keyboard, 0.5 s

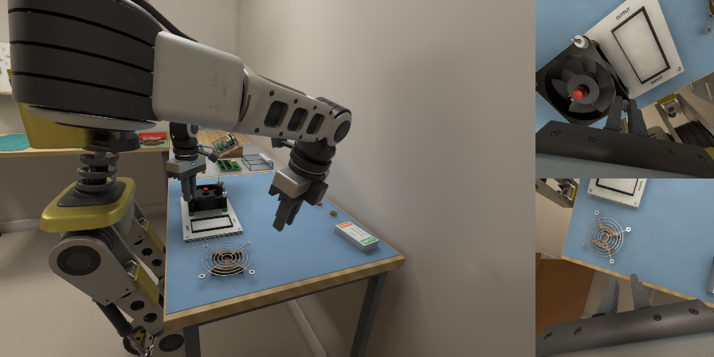R 44 247 415, -23 96 18, 64 0 77, 22. L -221 322 662, 0 100 0, -42 0 -91, 12. Base. Camera 399, 2 36 93, 100 -5 0

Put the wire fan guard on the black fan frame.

R> a46 f54 s1 k8 q4 l11 z8 L> d5 r52 w11 q1 z15
